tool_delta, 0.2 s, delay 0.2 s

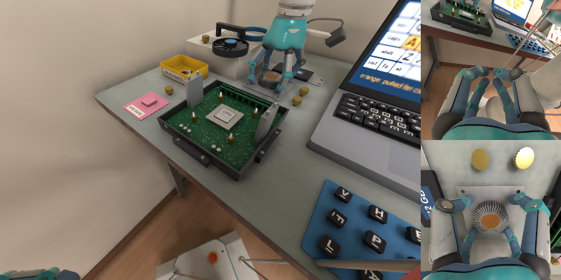R 153 196 364, 0 100 0, -100 0 -9, 76, tips 0 -45 123, 45 0 123, 0 45 123, -45 0 123. L -127 194 -26, 81 26 52, 41 -89 -19, 13, tips 0 14 123, 13 0 124, 0 -13 124, -13 0 123. Base. Head -21 50. Camera 1066, 0 77 64, 100 0 0

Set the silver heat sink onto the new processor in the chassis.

R500500500500500500476t500512500i488500500m500488500r512500500 L500500500500500500499t500500500i500500500m500500500r500500500 B500500500
